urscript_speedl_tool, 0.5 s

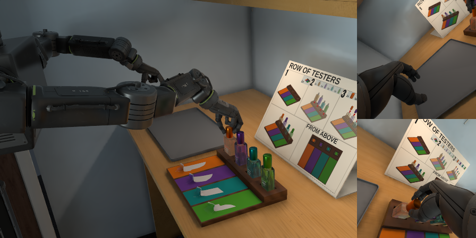R 106 492 1033, 3 100 4, 100 -2 -3, 18, tips 11 23 104, 20 54 105, 5 55 105, -9 36 47, -18 35 43. L -146 422 1312, 0 100 1, -95 0 -33, 39, tips 12 -14 105, 20 -65 105, 5 -65 105, -8 -34 55, -18 -33 50. Base. Camera 604, -5 39 92, 99 12 0

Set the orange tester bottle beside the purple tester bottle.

speedl(in_tool([-0.003, -0.003, -0.066, 0.00, 0.00, 0.00]), a=5) # right
rq_move(135) # right
set_thumb([0.001, -0.021, 0.000]) # right
set_index([0.000, 0.020, 0.000]) # right
set_middle([0.000, 0.020, 0.000]) # right
set_ring([0.000, -0.004, 0.009]) # right
set_little([0.000, -0.003, 0.007]) # right
speedl(in_tool([0.000, 0.000, 0.000, 0.00, 0.00, 0.00]), a=5) # left
rq_move(42) # left
set_thumb([0.001, 0.031, 0.001]) # left
set_index([0.000, -0.032, 0.000]) # left
set_middle([0.000, -0.032, 0.000]) # left
set_ring([0.000, 0.000, 0.000]) # left
set_little([0.000, 0.000, 0.000]) # left
set_base([0.000, 0.000, 0.000])
